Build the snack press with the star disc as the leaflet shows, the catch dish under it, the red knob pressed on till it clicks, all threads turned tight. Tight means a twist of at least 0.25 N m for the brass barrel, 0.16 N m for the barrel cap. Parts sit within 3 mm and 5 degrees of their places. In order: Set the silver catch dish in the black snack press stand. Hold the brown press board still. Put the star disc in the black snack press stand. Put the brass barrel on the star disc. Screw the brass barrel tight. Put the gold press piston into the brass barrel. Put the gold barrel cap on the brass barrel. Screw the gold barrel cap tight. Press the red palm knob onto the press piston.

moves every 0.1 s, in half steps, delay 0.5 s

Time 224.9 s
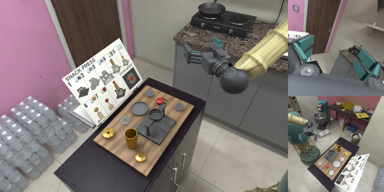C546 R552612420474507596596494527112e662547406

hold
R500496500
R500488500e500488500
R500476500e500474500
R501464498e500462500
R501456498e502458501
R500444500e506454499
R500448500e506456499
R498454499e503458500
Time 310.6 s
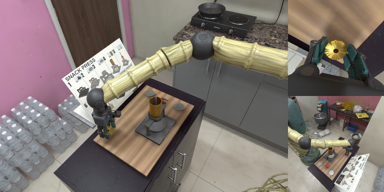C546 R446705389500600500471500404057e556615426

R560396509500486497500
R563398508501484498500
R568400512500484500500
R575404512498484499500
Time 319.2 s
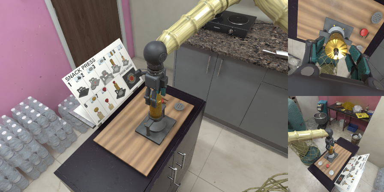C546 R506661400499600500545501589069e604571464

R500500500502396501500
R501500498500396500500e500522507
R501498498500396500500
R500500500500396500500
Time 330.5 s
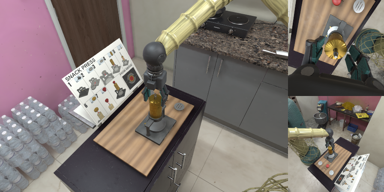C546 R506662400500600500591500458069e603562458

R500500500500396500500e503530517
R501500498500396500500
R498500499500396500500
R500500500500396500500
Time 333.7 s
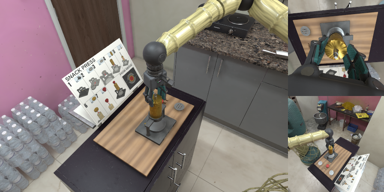C546 R506662400500600500412500452055e604584468

R503500500501606498500
R501500498500606500500e501488496
R501500498498604499500
R503500500498604499500
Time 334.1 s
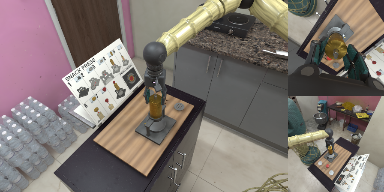C546 R506662400499600500404499527055e604582467

R504500498498604499500
R502500497498604499500
R502500497498604499500e499486494
R502500497498604499500
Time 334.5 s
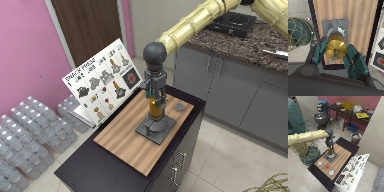C546 R506662400499600500451500587055e604578466

R502500497498604499500
R502500497500604500500
R502500497500604500500
R502500497500596500500
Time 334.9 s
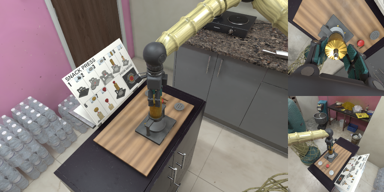C546 R506662400499600500526500597055e604573464

R502500497500580500500e502486494
R502500497500568500500
R502500497499562502500
R502500497499554502500
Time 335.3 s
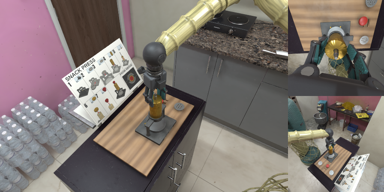C546 R506662400500600500586500550055e603569462

R502500497500544500500
R501498498500534500500
R501498498498522499500
hold
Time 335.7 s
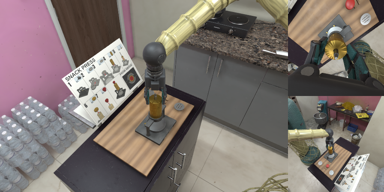C546 R506662400500600500600500491055e603565460

hold
R501498498500510500519
hold
hold
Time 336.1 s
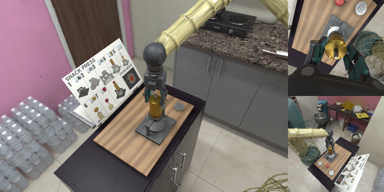C546 R506663400499600500593501464057e603563459

hold
hold
hold
hold
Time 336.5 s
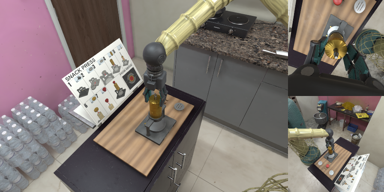C546 R506663400500600500591500460059e603563459

R501496498
R500488500
R498472506499492504500
R496460516499480509497
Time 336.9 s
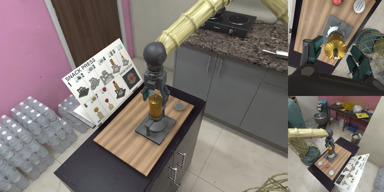C546 R506662400500600500591500458076e603563459

R490468535500458517500
R484482550501440526494
R480494559505432531500
R481500560509430531500e561548552
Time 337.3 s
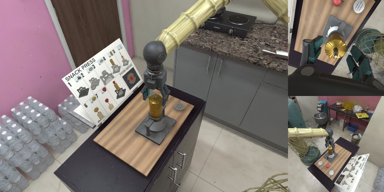C546 R506661400499600500591501459076e603562459

R489508556514432532500
R493518554517432534497
R503530551522434535500
R511542550525436533500
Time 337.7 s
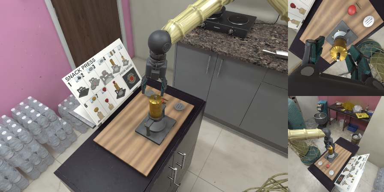C546 R504655409485599497599515493069e612564465

R521554547530438534500
R528568543534440535500
R539580538537444534500
R543588536540446534500
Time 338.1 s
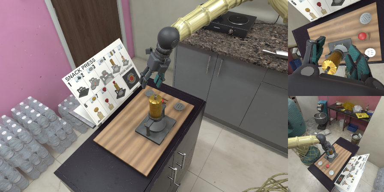C546 R501658421463593495583535544066e625575475

R547590534543448533500
R547586531542454530500
R539572525536464526500
R529556518529474518500
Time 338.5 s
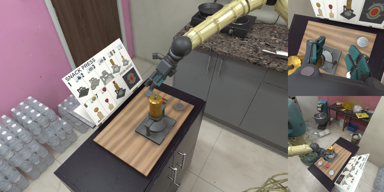C546 R506670431444583494544535582066e641587483

R517534510519484511500
R509516504510492507500
hold
hold
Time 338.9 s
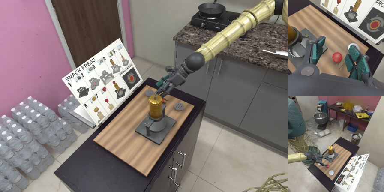C546 R515689439429570495505512599066e656601488

hold
hold
R497506498
R491514499
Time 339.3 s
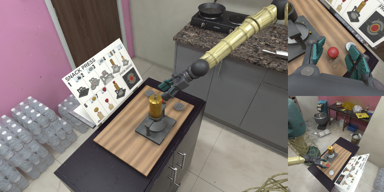C546 R518695441424564495493500600066e662607489

R480530498
R472546497
R472550495
R478544496
R487528498
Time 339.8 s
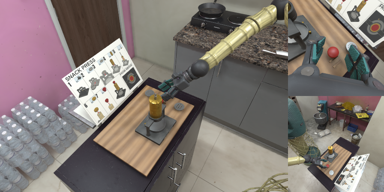C546 R518696441424564495493500600066e662608489

R494516498
hold
hold
hold
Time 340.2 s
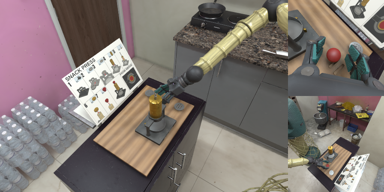C546 R512705440424564495493500600066e653609488

R501498498500500500461
hold
hold
hold
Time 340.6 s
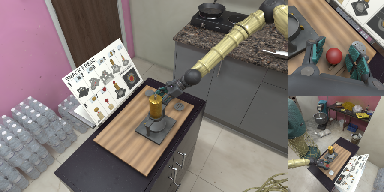C546 R511709440424564495493500600066e649611488

hold
hold
hold
hold
R498496499
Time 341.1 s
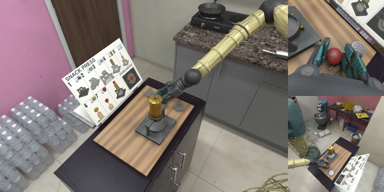C546 R511709440424564495493500600041e649611488

R498490499
R501478498
R501462496
R498440489
R497424480e513470499
R495408469e511466498
R494400461e511464498
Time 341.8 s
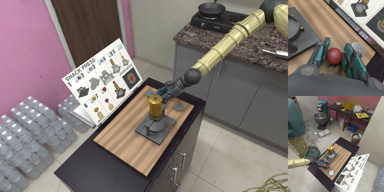C546 R511707440424564495494500600041e649610488

R492396457
R490392456
R489390453
R491394451
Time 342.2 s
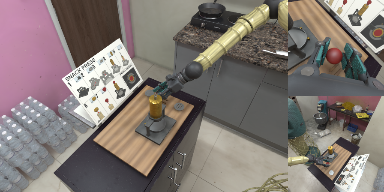C546 R510694438424564495494500600041e652605488

R491398444
R488402437
R486416426
R486432421
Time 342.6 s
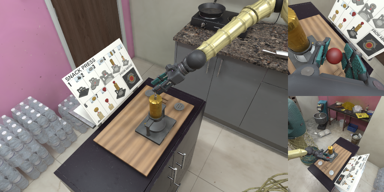C546 R509671429424564495494500600041e653597487

R486452423
R488472435e451474482
R492496453e463490490
R496514475
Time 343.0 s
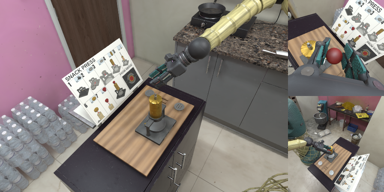C546 R507650417424564495494500600041e650586484

R498516489
R500508497
hold
hold
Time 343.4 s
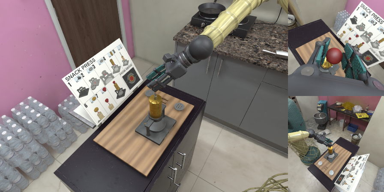C546 R504641402424565496494500600041e639577480

R501504498
R503508500
R504510501502500501500
R506512499
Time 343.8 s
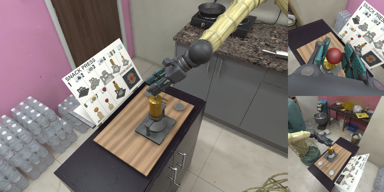C546 R504644400424564495493500600041e636577479

R504514498
R501512498
R498510499
R501508498
R501504498
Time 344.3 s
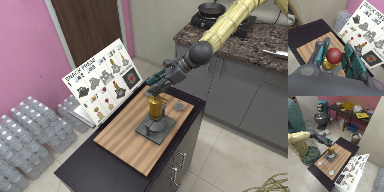C546 R504645400423564495494499600041e636578479

hold
hold
R500502497
R501506498
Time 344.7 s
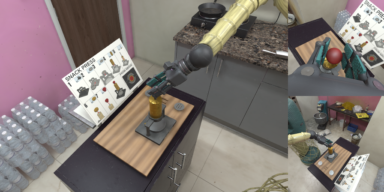C546 R505648400423564496493499600041e636579480

R500512500
R500516500
R500520500
R498524499
hold
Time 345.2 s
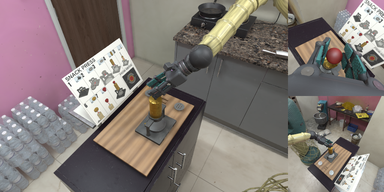C546 R505649400423564496493499600041e635579480

hold
R500516500
R500510500
R498498499
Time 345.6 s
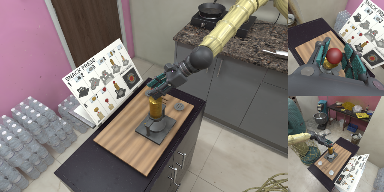C546 R505649400423563496493499600041e635580480

R498488499
R498480499
R501478498
R502486497
R501494498
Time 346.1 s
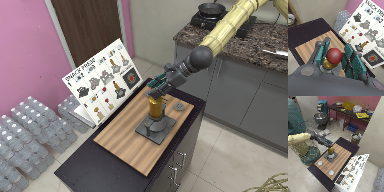C546 R505649400423564495493499600041e635580480

hold
hold
hold
R502500497
